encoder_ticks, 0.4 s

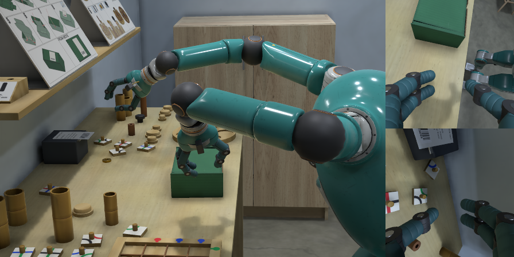R joints 131 60 -93 74 59 -53 65, 817 -217 154, 81 -9 -58, 57 -6 82, 30, tips 0 -24 146, 12 23 147, -12 22 147. L joints 112 117 -69 119 -40 75 -133, 396 282 141, 0 -57 -82, -94 -28 19, 41, tips 0 30 145, 12 -28 147, -12 -28 147. Torso joints 315. Base. Camera 82 1577 635, 24 -93 -29, -97 -25 -3
3536,2727,989,2890,2722,1443,2790,30,0,-24,146,12,23,147,-12,22,147,3327,3376,1261,3404,1597,2906,540,41,0,30,145,12,-28,147,-12,-28,147,315,0,0,2048

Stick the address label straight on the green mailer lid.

3536,2725,989,2888,2722,1443,2789,30,0,-24,146,12,23,147,-12,23,147,3326,3376,1260,3402,1597,2906,538,41,0,30,145,12,-28,147,-12,-29,147,315,-31,-56,2142
